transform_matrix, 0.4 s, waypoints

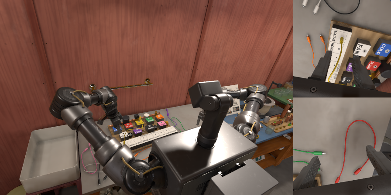R 413 -446 123, -1 2 -100, -97 -25 0, 90. L 530 182 210, 2 -25 -97, 100 5 0, 40. Camera -231 407 922, 76 -41 -51, -43 -90 7
right matrix: 0.248 -0.969 -0.008 0.413 -0.968 -0.248 0.025 -0.446 -0.026 0.001 -1.000 0.123; gripper: 0.090
left matrix: -0.047 0.999 0.017 0.530 0.967 0.050 -0.250 0.182 -0.250 0.004 -0.968 0.210; gripper: 0.040

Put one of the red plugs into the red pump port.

right matrix: 0.244 -0.969 -0.048 0.403 -0.951 -0.249 0.185 -0.399 -0.191 0.000 -0.982 0.057; gripper: 0.050
left matrix: -0.047 0.999 0.017 0.531 0.967 0.050 -0.250 0.183 -0.250 0.004 -0.968 0.210
